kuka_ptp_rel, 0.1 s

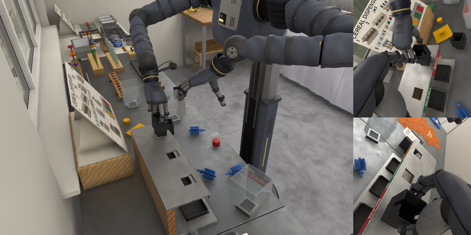R joints 70 25 -98 97 73 -35 -13, 463 56 235, 10 6 -99, 8 99 7, 47, tips 14 14 124, 23 76 125, 6 76 125, -10 43 56, -22 42 51. L joints 69 82 -82 138 76 -47 4, 366 207 354, 0 0 -100, -59 81 0, 96, tips 15 24 117, 21 -117 117, 4 -118 119, -12 -118 115, -28 -115 94. Torso joints 889. Base. Camera 787 873 819, -36 -75 -56, -89 46 -5

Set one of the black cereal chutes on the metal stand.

R: PTP_REL {A1 0.40, A2 -1.09, A3 0.01, A4 -1.65, A5 2.56, A6 -1.31, A7 -1.25}
R: GRIP(32.0)
L: PTP_REL {A1 0.01, A2 -0.03, A3 0.00, A4 0.01, A5 -0.03, A6 -0.03, A7 0.05}
